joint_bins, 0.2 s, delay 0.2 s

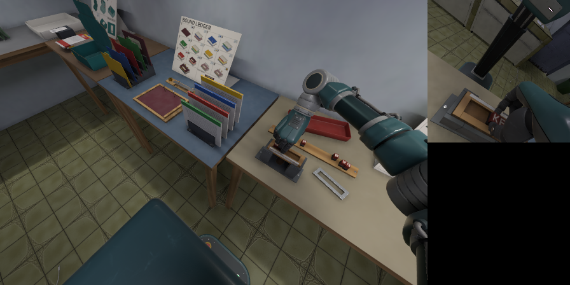R joints 85 6 -90 59 114 -106 -121, 515 49 104, 5 -1 -100, -100 4 -5, 6, tips 16 32 124, 16 60 125, 6 45 62, -10 43 56, -22 41 51. Torso joints 678. Base. Camera 111 45 570, 45 38 -81, 63 -77 0

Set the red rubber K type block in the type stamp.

128 128 128 128 128 128 128 21 128 125 128 128 131 129 128 128 128 128 128 128 128 128 128 128 128 128 128
